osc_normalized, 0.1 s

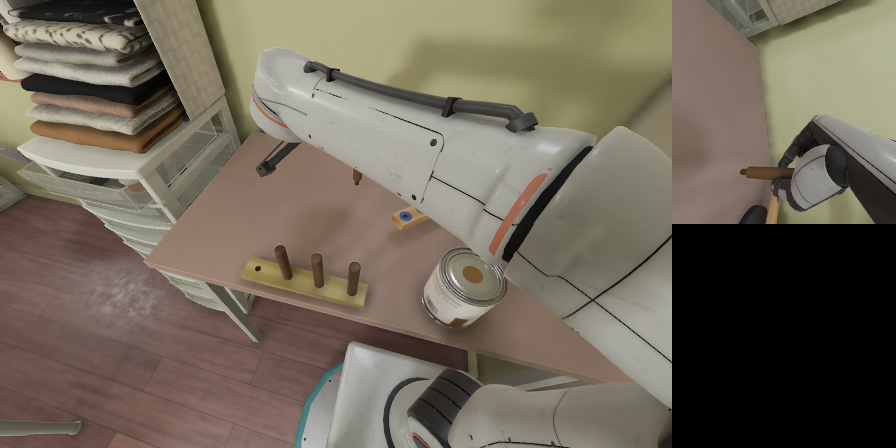R 496 252 212, 35 -53 -77, 86 50 5, 6, tips 21 49 176, 22 87 178, 10 64 89, -14 61 79, -31 59 72. Camera 14 177 558, 61 16 -78, 25 -97 0

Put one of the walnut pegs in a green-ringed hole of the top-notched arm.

[0.126, -0.091, 0.005, -0.011, -0.007, -0.008, 1.00, 0.000, 0.000, 0.000, 0.000, 0.000, 0.000, 0.000, 0.000, 0.000, 0.000, 0.000, 0.000, 0.000, 0.000, 0.000]
